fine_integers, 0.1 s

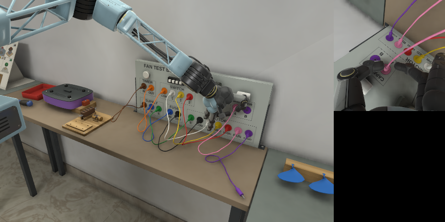R 747 -563 157, 57 -49 -66, 0 80 -60, 23, tips 0 -24 158, 30 120 162, 0 22 160, -30 124 157. Camera -173 -589 601, 84 29 -45, 34 -94 2
74711,-56288,15660,-2530,24220,-8097,2300,0,-2429,15814,3035,11966,16152,0,2202,15990,-3034,12443,15729

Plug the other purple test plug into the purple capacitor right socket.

73189,-56145,16040,-2507,24237,-8114,2357,0,-2428,15714,3034,12466,15752,0,2221,16001,-3034,12517,15682
